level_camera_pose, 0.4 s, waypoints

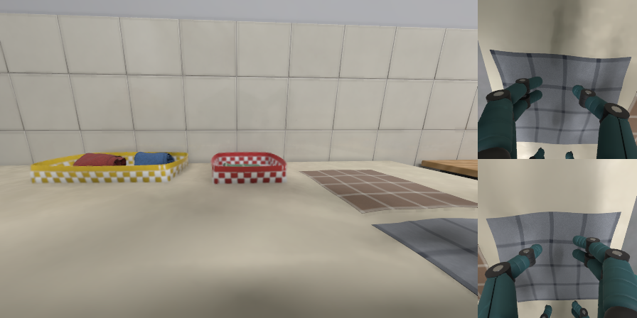R 431 91 103, 1 100 0, 7 0 -100, 46, tips 0 -32 146, 12 31 147, -12 31 147. L 266 97 89, -1 100 0, -6 0 100, 45, tips 0 32 146, 12 -30 147, -12 -31 147. Base. Head -3 12. Camera 934, 0 21 98, 100 0 0
R608523276501600500507500400046t500500500i500500500m500500500 L566524272499600500494500600045t500500500i500500500m500500500 B500500500 E500500

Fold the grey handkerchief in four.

R608524276501600499506499400046 L566526273500600500494500600045
